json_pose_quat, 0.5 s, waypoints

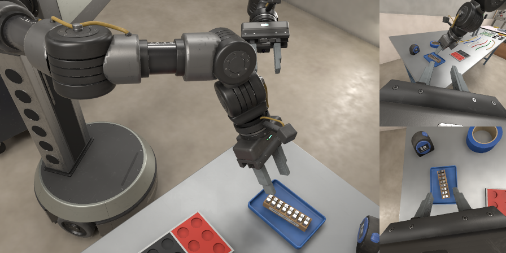R 747 -382 947, 49 -20 -85, -38 -93 0, 49. L 679 -147 1040, 21 -94 -27, -98 -19 -10, 40. Camera 687 -825 1554, -18 65 -74, 96 27 0
{"right": {"position": [0.747, -0.382, 0.947], "rotation": [0.054, 0.943, -0.183, 0.272], "gripper": 0.049}, "left": {"position": [0.679, -0.147, 1.040], "rotation": [0.353, 0.596, -0.528, 0.492], "gripper": 0.040}}

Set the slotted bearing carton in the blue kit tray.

{"right": {"position": [0.747, -0.382, 0.956], "rotation": [0.055, 0.943, -0.184, 0.272]}}
